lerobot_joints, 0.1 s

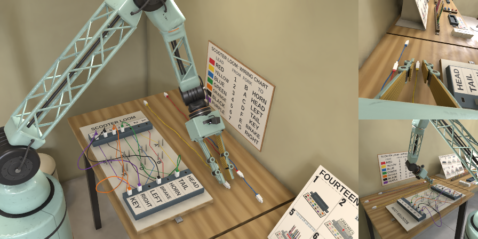R joints 35 42 119 -72 51 154, 432 -585 40, -43 -60 -67, -81 58 0, 27. Torso joints 17. Camera -565 -784 1029, 75 30 -59, 39 -92 4
{"j1.pos": 34.9, "j2.pos": 42.1, "j3.pos": 118.5, "j4.pos": -72.4, "j5.pos": 50.8, "j6.pos": 154.3, "grip.pos": 15, "t1.pos": 16.8}

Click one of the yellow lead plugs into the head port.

{"j1.pos": 34.9, "j2.pos": 42.8, "j3.pos": 118.6, "j4.pos": -73.3, "j5.pos": 50.4, "j6.pos": 155.4, "grip.pos": 15, "t1.pos": 16.9}
